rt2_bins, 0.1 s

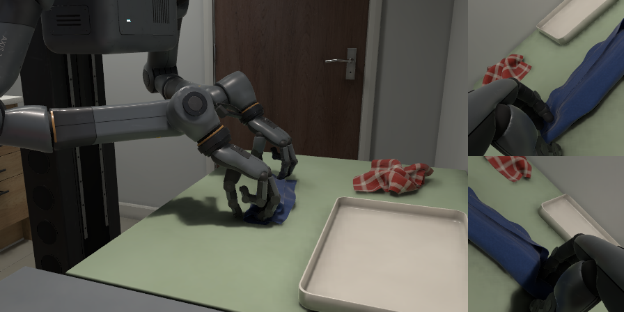R 391 -101 18, 2 0 -100, 98 21 2, 30, tips 17 23 123, 26 70 125, 6 70 124, -13 40 67. L 362 137 18, 1 -1 -100, -100 3 -1, 29, tips 17 -24 123, 26 -70 125, 6 -70 124, -13 -40 67. Base. Camera 651 -835 333, -36 90 -26, 93 37 0

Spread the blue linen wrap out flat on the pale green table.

0 128 128 128 128 128 128 197 128 128 128 128 128 128 128 128 127 128 128 128 128 128 128 128 128 128 201 128 128 128 128 128 128 128 128 127 128 128 128 128 128 128
